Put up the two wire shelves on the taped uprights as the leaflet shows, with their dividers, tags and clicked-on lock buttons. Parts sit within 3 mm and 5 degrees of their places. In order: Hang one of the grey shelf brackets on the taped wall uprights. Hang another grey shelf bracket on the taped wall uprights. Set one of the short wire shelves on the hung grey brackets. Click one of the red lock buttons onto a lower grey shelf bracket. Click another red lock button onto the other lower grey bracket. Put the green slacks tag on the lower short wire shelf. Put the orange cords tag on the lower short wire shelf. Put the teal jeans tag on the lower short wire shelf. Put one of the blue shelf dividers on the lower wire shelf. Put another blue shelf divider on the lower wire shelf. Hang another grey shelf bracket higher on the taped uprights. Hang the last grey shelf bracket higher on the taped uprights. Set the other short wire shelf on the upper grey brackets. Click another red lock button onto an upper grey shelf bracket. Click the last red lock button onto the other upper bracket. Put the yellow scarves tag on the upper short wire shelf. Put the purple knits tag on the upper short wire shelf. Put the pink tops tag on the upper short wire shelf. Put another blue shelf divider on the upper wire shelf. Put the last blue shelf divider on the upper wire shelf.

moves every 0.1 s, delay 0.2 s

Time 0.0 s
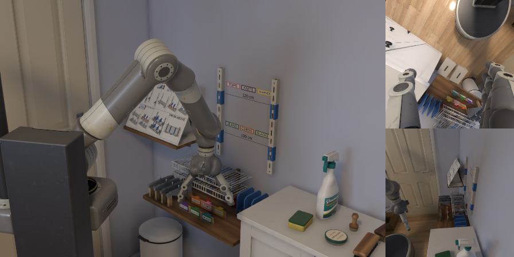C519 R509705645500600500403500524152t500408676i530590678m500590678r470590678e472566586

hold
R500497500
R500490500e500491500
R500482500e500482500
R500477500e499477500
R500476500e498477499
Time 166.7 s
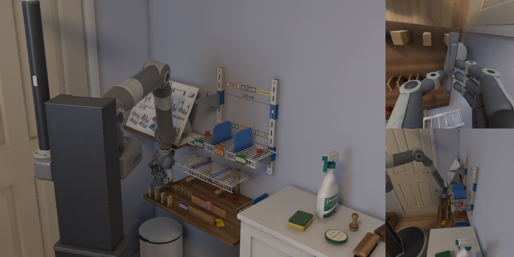C519 R460761800491596528430474567019t500478675i530520678m500520678r470520678e461610730

hold
Rt500503500i500497500m500497500r500496500
Rt500504500i500496500m500496500r500495500
Rr500495500
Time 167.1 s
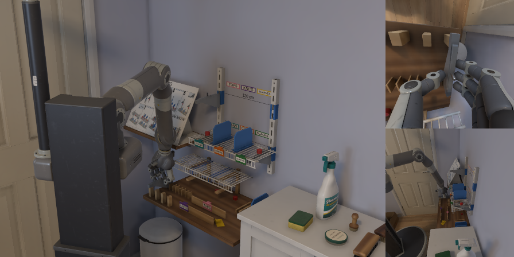C519 R460761800491595528430474567018t500478675i530519678m500519678r470519678e461610729

Rt500504500i500496500m500496500r500495500
Rt500499500i500496500m500496500r500499500
Rt500501500i500501500m500501500
Rt500512495i500495498m500495498r500494497
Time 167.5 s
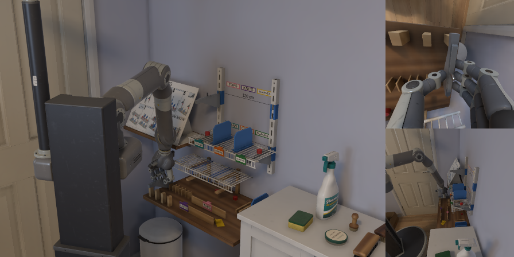C519 R460761800491595528430474567012t500480676i530516678m500516678r470515678e461610729

Rt500524489i500489496m500489496r500487495
R500499500t500531483i500484493m500484493r500483492
R500492500t500529484i500484493r500484493e498493500
R500484500t500529484i500484493m500484493r500484493e496485499
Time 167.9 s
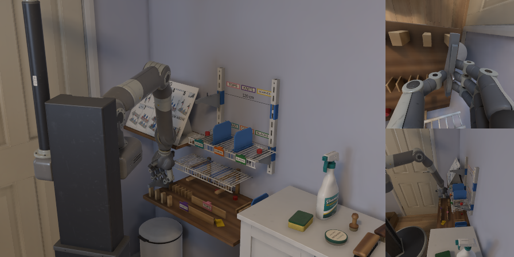C519 R460761800491596528430474567008t500483675i530515677m500514677r470514677e461610729

R499476498t500529485
R500471493499500500500
R504465485498500501500
R508461475497499501500
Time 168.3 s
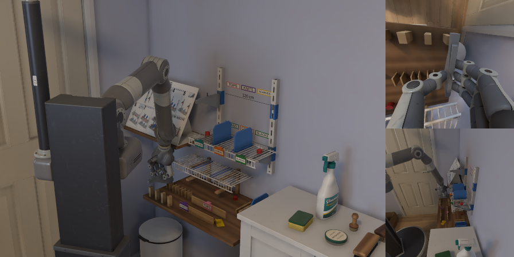C519 R460752798491596528430474567008t500483675i530515677m500514677r470514677e460601728

R514459471496499500500
R519459470495500500500
R522460471495500500500
R524460471496500500500
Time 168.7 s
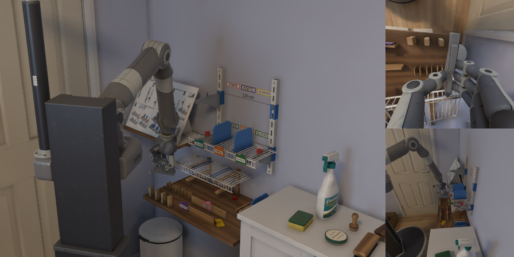C519 R465734787491597523430477568008t500483675i530515677m500514677r470514677e462583720

R524460470496500500500
R524460470496500500500e500467474
R524460470496500500500e499468473
R524460471e500470471
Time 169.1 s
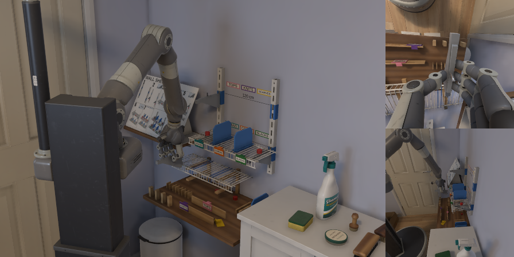C519 R475717774491598519430481569008t500483675i530515677m500514677r470514677e464567708

R525460472497500501500
R527460472
R529460474
R531461477
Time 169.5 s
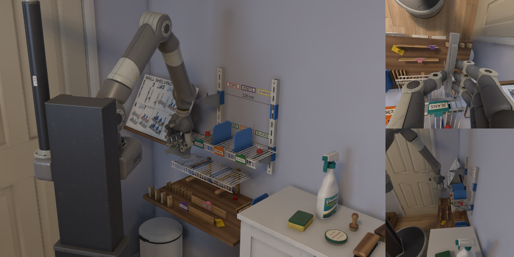C519 R487697759490598516430482569008t500483675i530515677m500514677r470514677e464554695

R534462480
R536463484
R540464487500499499500
R542466489501499499500
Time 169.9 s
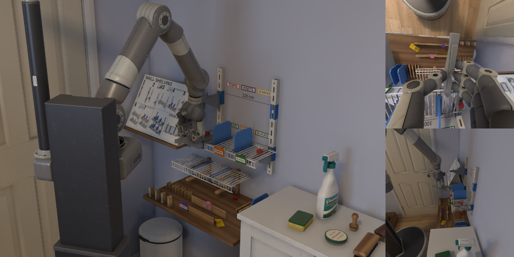C519 R500682752490598515430482569008t500483675i530515677m500514677r470514677e464547682

R543467490502500499500
R543468491503500499500
R543469491
R544470490502500499500
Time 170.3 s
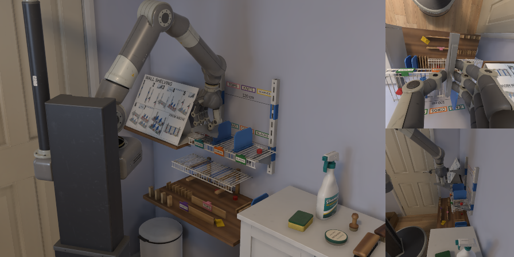C519 R521666746492598519429481568008t500483675i530515677m500514677r470514677e467545675

R546474489503500499500
R548479486
R550483485502501500500
R550486486502501499500
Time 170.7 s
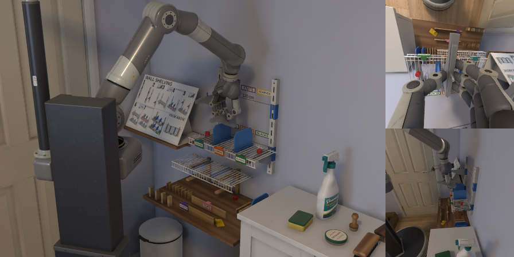C519 R539656741493597521429480567008t500483675i530515677m500514677r470514677e473547672

R549488486
R546490489501501499500
R539494497502501499500
R530498505
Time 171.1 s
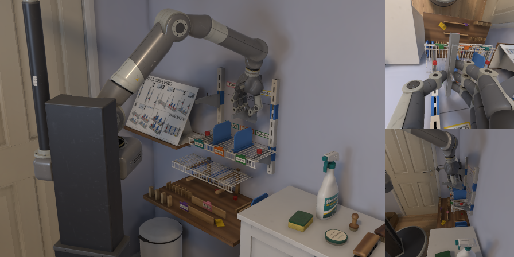C519 R560650735494597523429479568008t500483675i530515677m500514677r470514677e483555671

R520501510
R513502512
R507501508
hold
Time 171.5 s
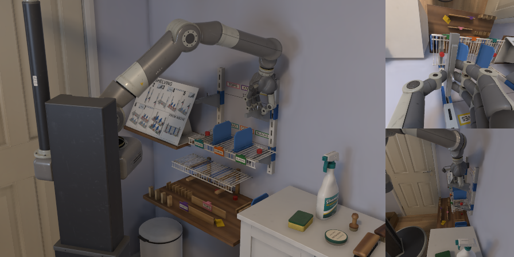C519 R571650739494597525430478568008t500483675i530515677m500514677r470514677e490563673

hold
hold
R500500502500500499500
R501501504500499498500
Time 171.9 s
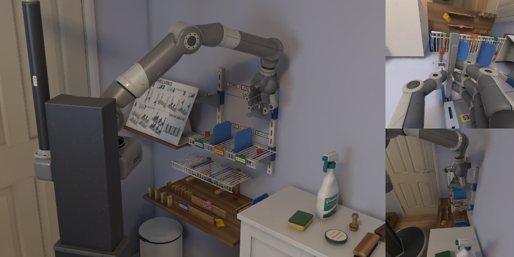C519 R571650739494597525430479568008t500483675i530515677m500514677r470514677e491564674

R503501504
R504500504i500483493r500485494
R506500506
R506500507
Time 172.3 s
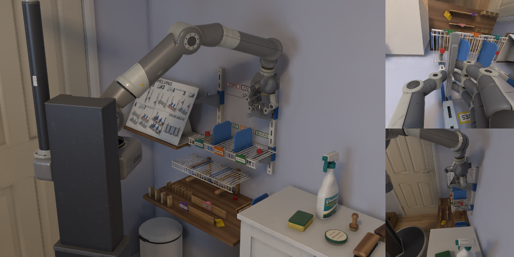C519 R572651741496597525429480567008t500483675i530515677m500514677r470514677e491565675

R504502505
R502505503
R501507501
R500506500
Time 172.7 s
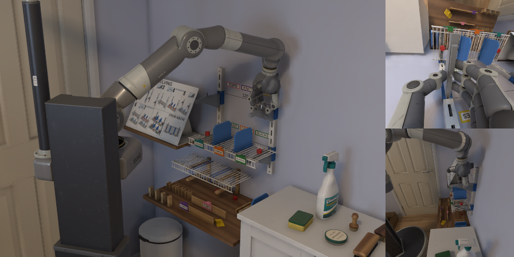C519 R574652743496597524429480567008t500483675i530515677m500514677r470514677e493568677

R500504500
hold
hold
Rt500515494i500491497m500492497r500492498
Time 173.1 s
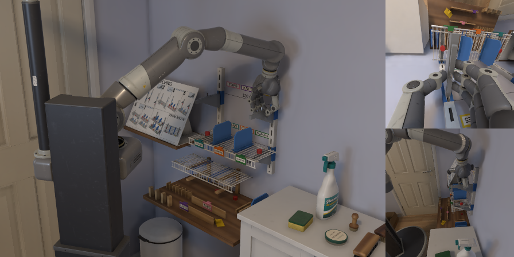C519 R574654743496597525429480567010t500482675i530515678m500515677r470515678e494568677

Rt500499500i500499500m500499500r500499500
Rt500499500i500501500m500501500r500501500
Rt500498500i500503500m500503500r500502500
hold
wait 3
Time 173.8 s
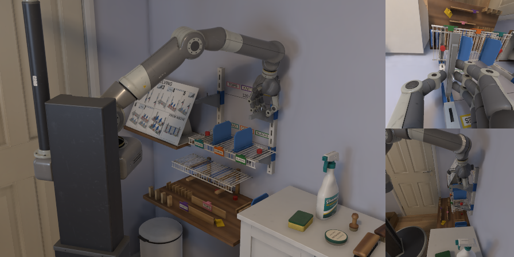C519 R574654743496597525429480567014t500480675i530518678m500518678r470517678e494569677

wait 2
R497493498t500492500i500508500m500508500r500510500
R495484495t500486500i500513500m500513500r500514500
R491474491500501500500r500513500
R487469489500502500500
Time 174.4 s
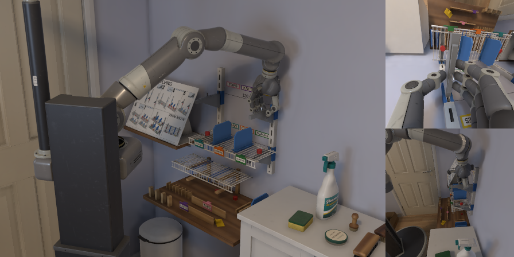C519 R574652743496597525429480567022t500477675i530522678m500522678r470521678e492566676

R480472490501506498500m500503500
R473481494502511497500t500499501
R464492503502515496500
R460503511503517496500i500501500
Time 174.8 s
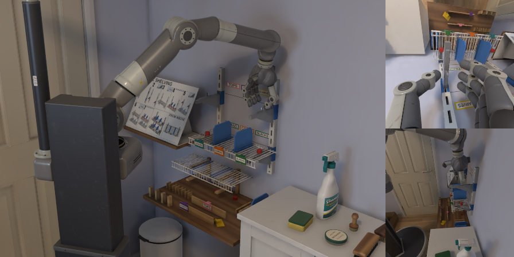C519 R567641739500597526433480572041t500467675i530531678m500531678r470531678e481553671

R461516515504517496500
R464526515504517496500
R465532513505518496500
R466535512506518496500
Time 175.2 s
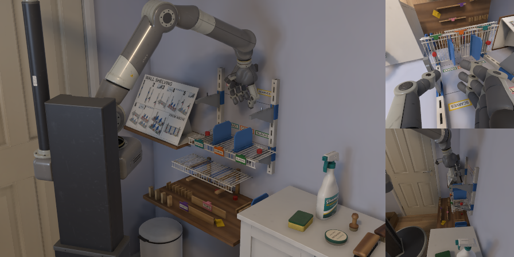C519 R549646744515594530455480587041t500467676i530532678m500531678r470531678e465542670

R466537511506517496500
R466538510507516496500
R466539511508516496500
R465540510509516496500
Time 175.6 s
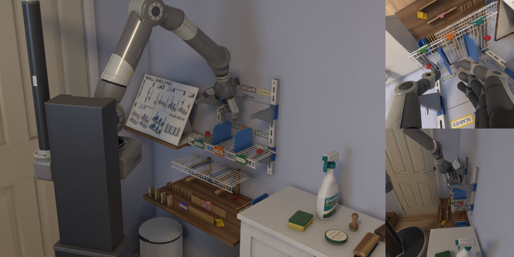C519 R534662750528590533477473594041t500467676i530532678m500531678r470531678e456539674

R465540509511515497500
R466541507512515497500
R467542505512514498500e497515529
R467542505513513498500e507519528
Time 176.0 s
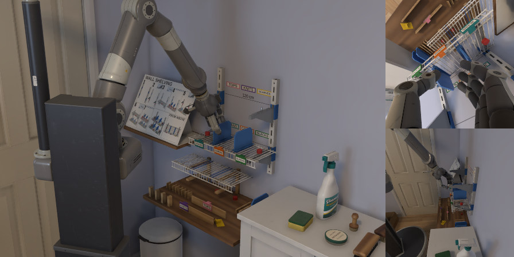C519 R519679754541583538498459591041t500467676i530532678m500531678r470531678e450542686

R469542505514513498500
R469542506515512499500
R472544508516510500500
R476545510516509500500
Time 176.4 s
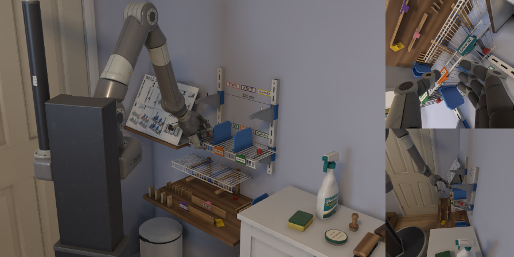C519 R507695756550574544512443581041t500467676i530532678m500531678r470531678e454553700

R481545513516508500500
R485544517517508500500e517562537
R488544519517507500500e516565532
R491543520517506500500
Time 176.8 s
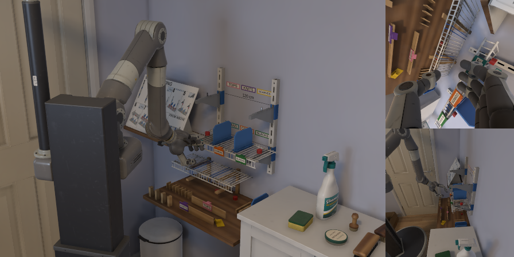C519 R498715761557563553523426563041t500467676i530532678m500531678r470531678e461577717

R492543522518506499500
R494542522518506499500
R499536521514504499500
R506528520509502499500
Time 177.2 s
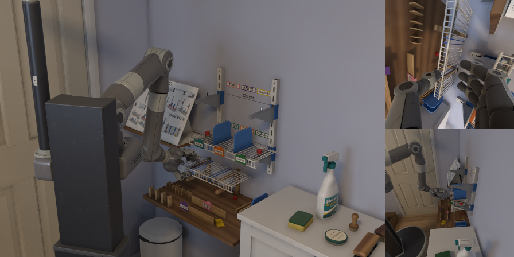C519 R494734770564547561528412539041t500467676i530532678m500531678r470531678e464607727

R510518518505501500500
R512510514502500500500e506512498
R509504509
hold
